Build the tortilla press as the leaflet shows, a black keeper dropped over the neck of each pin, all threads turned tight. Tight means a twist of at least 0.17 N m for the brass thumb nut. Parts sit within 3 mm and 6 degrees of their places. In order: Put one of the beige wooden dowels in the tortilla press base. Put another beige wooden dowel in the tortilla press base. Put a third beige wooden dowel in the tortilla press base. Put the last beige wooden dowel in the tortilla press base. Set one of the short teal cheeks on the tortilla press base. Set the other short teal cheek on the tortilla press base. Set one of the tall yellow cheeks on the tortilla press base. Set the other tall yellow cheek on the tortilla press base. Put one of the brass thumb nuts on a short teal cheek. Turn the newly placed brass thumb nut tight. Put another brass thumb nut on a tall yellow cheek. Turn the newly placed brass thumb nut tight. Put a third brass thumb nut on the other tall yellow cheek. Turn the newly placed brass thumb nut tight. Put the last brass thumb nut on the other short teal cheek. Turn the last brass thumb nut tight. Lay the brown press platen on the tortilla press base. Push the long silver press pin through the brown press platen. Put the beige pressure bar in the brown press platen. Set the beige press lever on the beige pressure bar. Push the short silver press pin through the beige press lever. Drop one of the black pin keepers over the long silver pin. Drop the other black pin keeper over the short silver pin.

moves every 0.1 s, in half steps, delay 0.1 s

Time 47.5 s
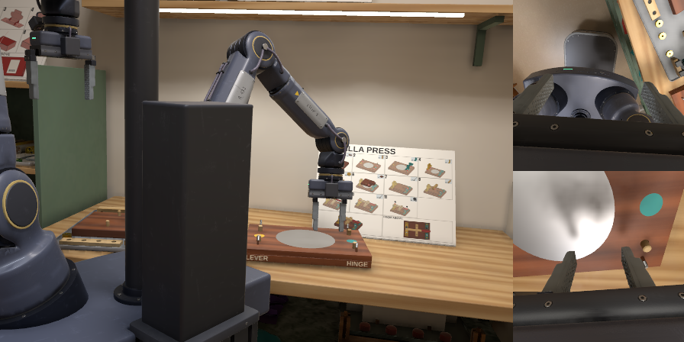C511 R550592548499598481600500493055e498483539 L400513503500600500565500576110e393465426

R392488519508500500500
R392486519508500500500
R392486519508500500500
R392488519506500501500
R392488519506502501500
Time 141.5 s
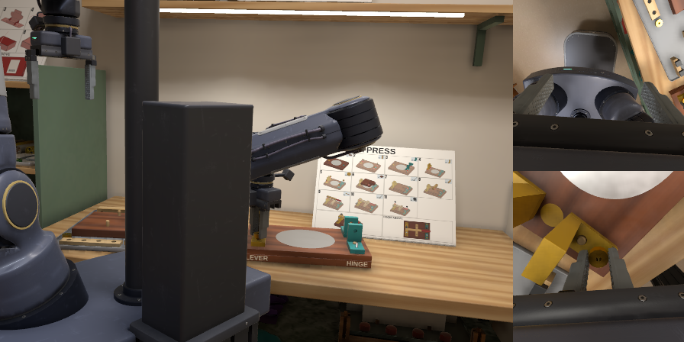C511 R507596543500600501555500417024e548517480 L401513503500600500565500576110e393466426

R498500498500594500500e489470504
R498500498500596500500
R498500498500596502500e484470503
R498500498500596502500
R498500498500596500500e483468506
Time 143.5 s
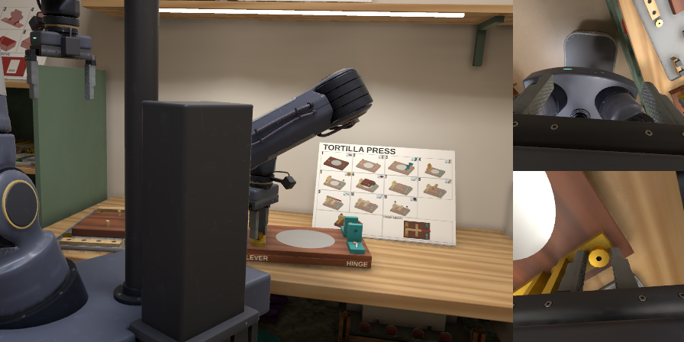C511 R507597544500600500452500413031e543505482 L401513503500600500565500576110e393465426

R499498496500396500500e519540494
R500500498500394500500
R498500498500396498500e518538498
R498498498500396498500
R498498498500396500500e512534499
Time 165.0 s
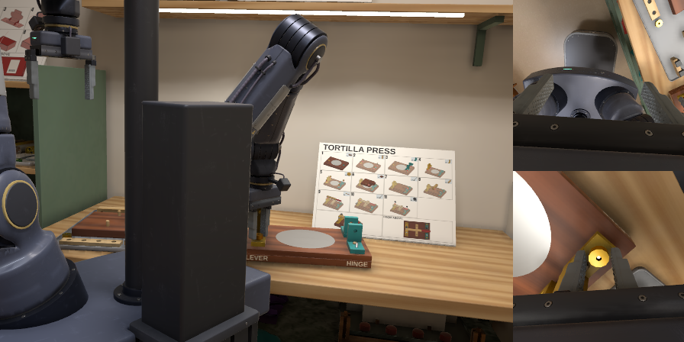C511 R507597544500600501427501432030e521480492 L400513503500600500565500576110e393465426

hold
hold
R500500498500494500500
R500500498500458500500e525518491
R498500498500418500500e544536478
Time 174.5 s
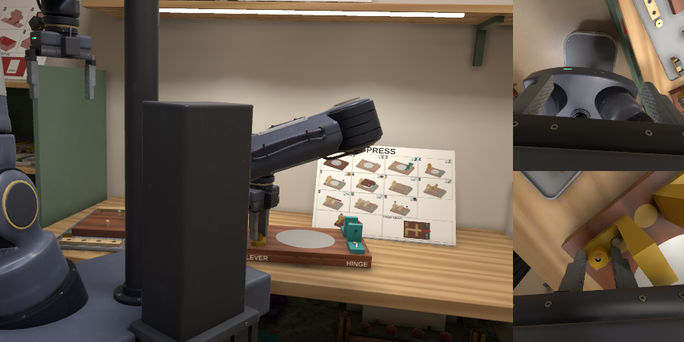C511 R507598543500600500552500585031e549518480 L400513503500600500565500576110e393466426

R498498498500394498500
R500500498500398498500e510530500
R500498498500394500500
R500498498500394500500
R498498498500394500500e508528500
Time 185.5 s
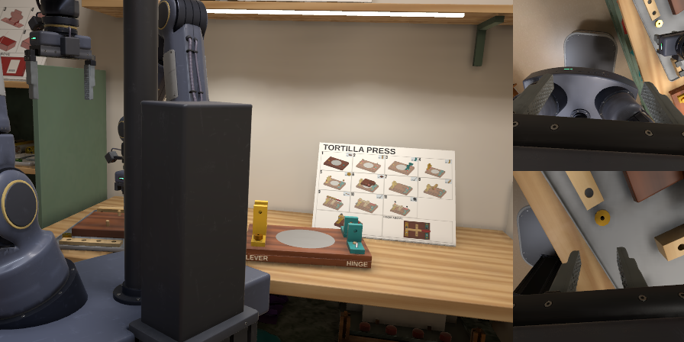C511 R427590550501600500540500592044e460468516 L400513503500600500565500576110e393465426

R481516516500462500500
R481516516500462500500
R483516516500466502500
R488526511500478502500
R493532506500490500500
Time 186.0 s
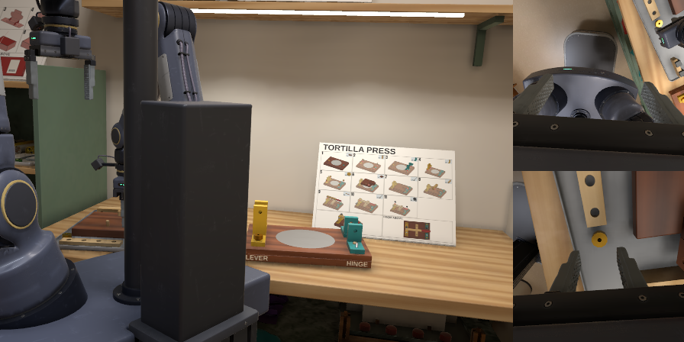C511 R422595554500600500507500600044e453471522 L400513503500600500565500576110e393465426

R498524500500496500500
hold
hold
hold
hold
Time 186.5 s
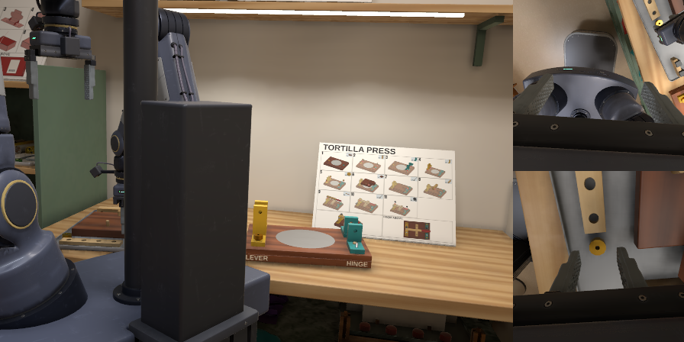C511 R422600555500600500505500600044e450474525 L400513503500600500565500576110e393465426

hold
R501516496500504500500
R501536496500506500500
R503542495
R502534498500502502500
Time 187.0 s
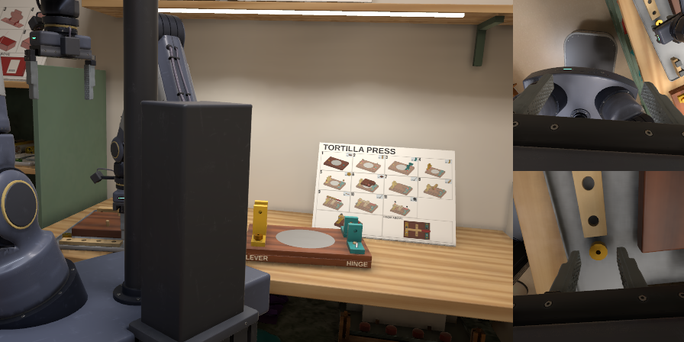C511 R422605555500600500507500600044e446476527 L400513503500600500565500576110e393465426

R502518498
R502506498
hold
R500498498500500500460
R500498498500500500460
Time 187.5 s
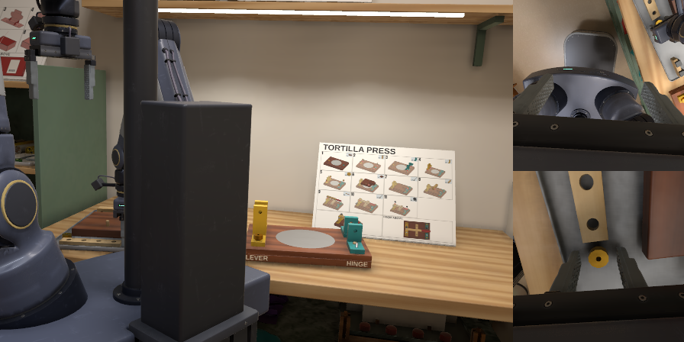C511 R422608555500600500508500600044e444478530 L400513503500600500565500576110e393465426

R500498498500500500460
hold
R502498498500500500468
hold
R502496498
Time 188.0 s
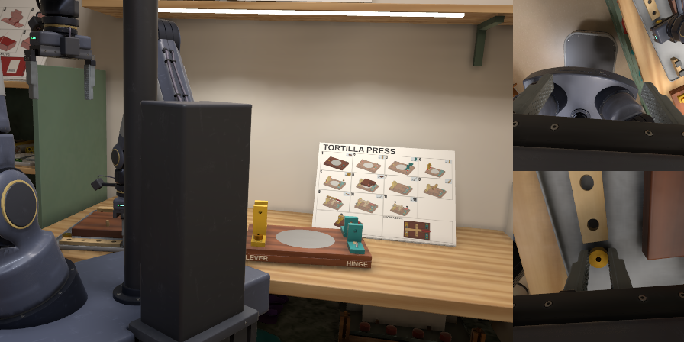C511 R422608554500600500508500600022e444478530 L400513503500600500565500576110e393465426

R502480500502504500500
R506464501502508500500
R510466500500520500500
R515476501500532500500
R517484503500536500500
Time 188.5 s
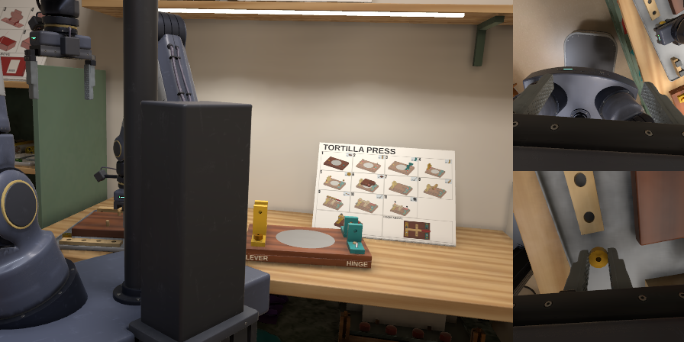C511 R423603555500600500518500598022e447475527 L400513503500600500565500576110e393465426

R519484504500538500500
R521482504500540500500e504492483
R521482504500538500500
R519484502500536500500
R519484502500538500500
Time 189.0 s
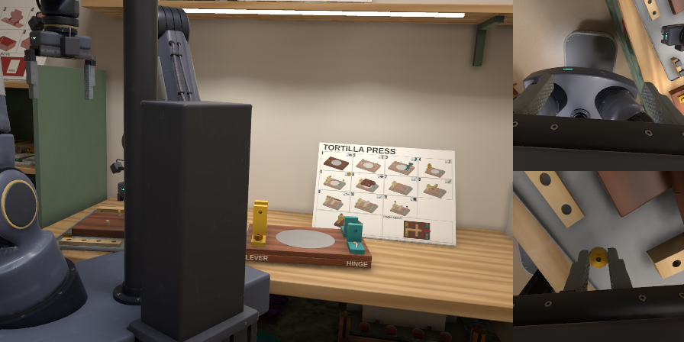C511 R429598556500600500551500586022e450472523 L400513503500600500565500576110e393465426

R519482504500538500500
R519482504500538500500
R519484504500540500500
R519484502500538500500
R519484502500538500500
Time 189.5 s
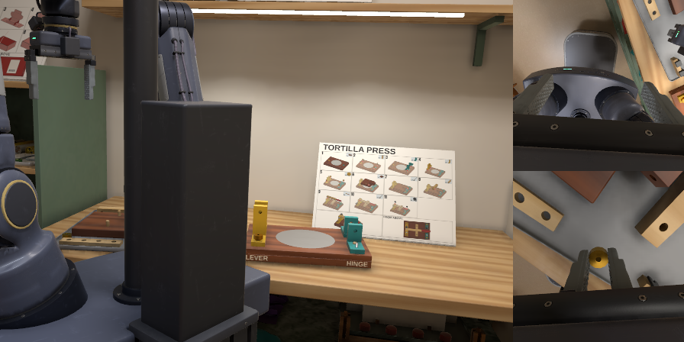C511 R434594558500600500578500562022e453470519 L400513503500600500565500576110e393465426

R521482504500538500500
R521482504500538500500
R519482504500538500500
R519484502500538498500
R519484502500538498500
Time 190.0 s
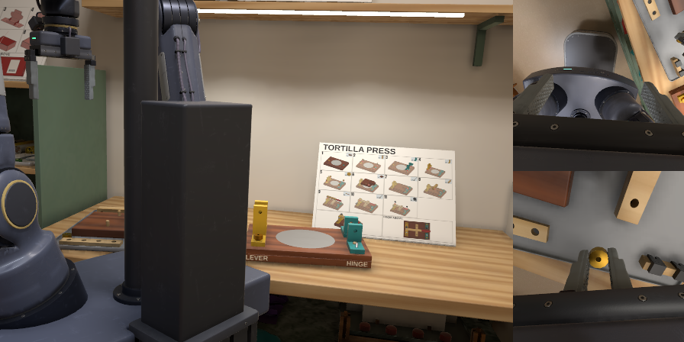C511 R439590559500600500595500531022e456469516 L400513503500600500565500576110e393465426

R519484504500538500500e499496484
R519484504500538500500
R521484504502538500500
R521486504502538500500
R521490504500538500500
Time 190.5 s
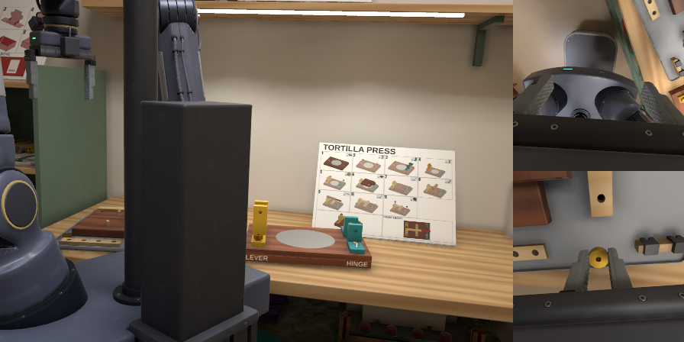C511 R444586561500600501600500495022e456468512 L400513503500600500565500576110e393466426

R521490504500538500500
R523492503500538500500
R523494503500538500500
R526496505500538500500
R524498505500538500500
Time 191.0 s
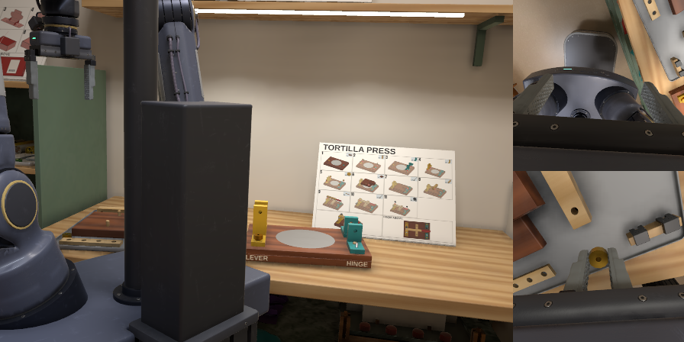C511 R450584563500600500592500460022e455467510 L400513503500600500565500576110e393466426

R526498505500538500500
R526498505500538500500
R526498505502538500500
R526498505502538500500
R525498503500540500500
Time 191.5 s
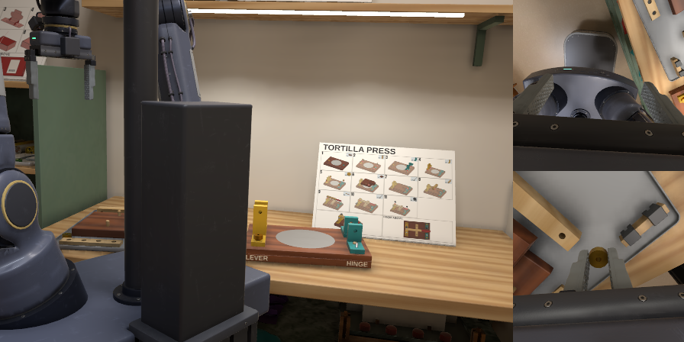C511 R456584565500600500572500431022e452468511 L400513503500600500565500576110e393466426

R526498505500540500500
R524500505500538500500
R524500505500536500500
R526498505500538500500
R526498505500540500500
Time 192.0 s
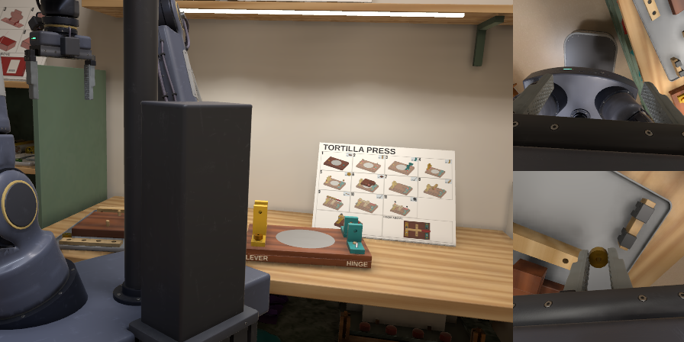C511 R463584566500600500543500410022e448470513 L400513504500600500565500576110e393466426

R525498503500538500500
R525498503500538500500
R526498505502538500500
R524498505502538500500
R526498505500538500500
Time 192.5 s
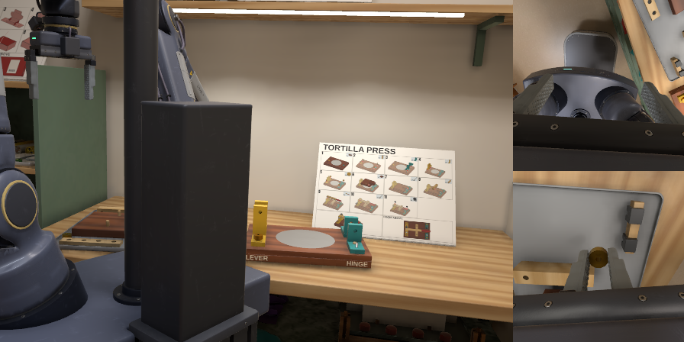C511 R470584568500600500508500400022e445472516 L400513503500600500565500576110e393466426

R524498505500538500500
R526498505500540500500
R525498503500538500500
R526498505500538500500
R526498505500538500500
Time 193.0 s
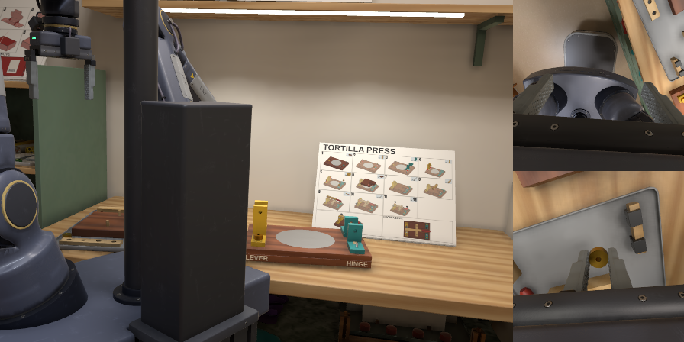C511 R476584570500600500472500404022e442475521 L400513503500600500565500576110e393466426

R524498505500538500500
R523498503502538500500
R526498505502538500500
R526498505500540500500
R526500505500538500500
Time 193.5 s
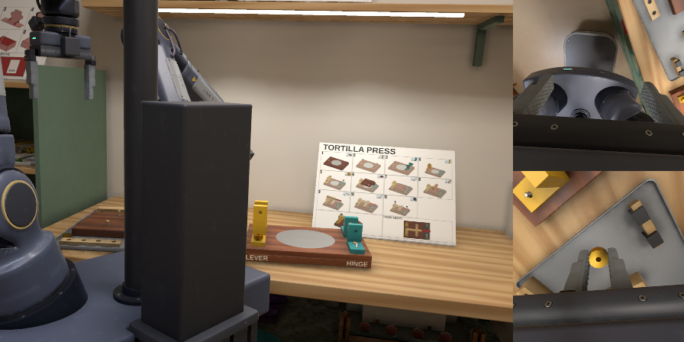C511 R483584572500600500440500420022e439478526 L400513503500600500565500576110e393466426

R524500505500538500500
R523500503500538500500
R525500503502538500500
R525500503502538500500
R524500505500538500500
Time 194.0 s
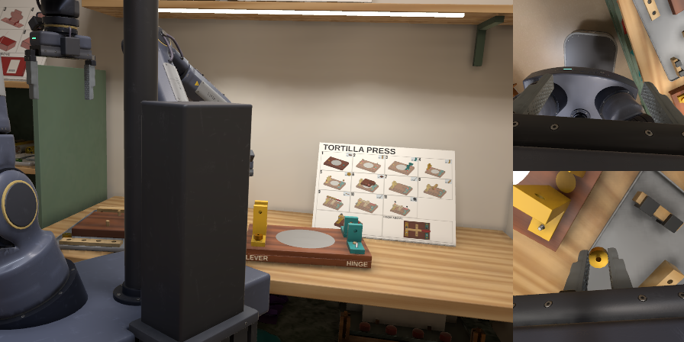C511 R489585574500600500416500446022e438482533 L400513504500600500565500576110e393466426

R524502505500538500500
R526502505500538500500
R525502503500538500500
R523502503502538500500
R523502503502538500500e500522527
